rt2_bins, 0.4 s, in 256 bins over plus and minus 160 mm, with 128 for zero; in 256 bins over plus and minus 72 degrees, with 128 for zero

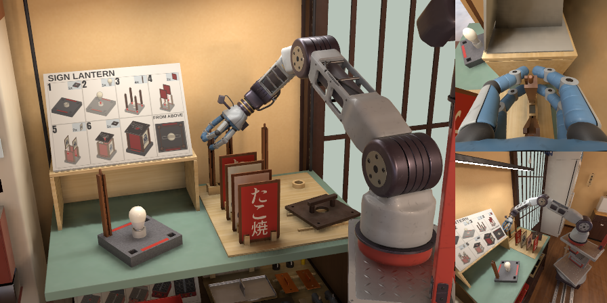R 798 -545 999, 71 34 -62, 43 -90 0, 5, tips 19 -11 146, 18 10 146, -18 15 148, -18 -15 148. Base. Camera 371 1147 1621, 20 -91 -36, -98 -20 -3

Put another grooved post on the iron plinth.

0 128 128 154 128 129 127 242 128 128 128 128 128 128 128 126 127 128 130 127 128 128 128
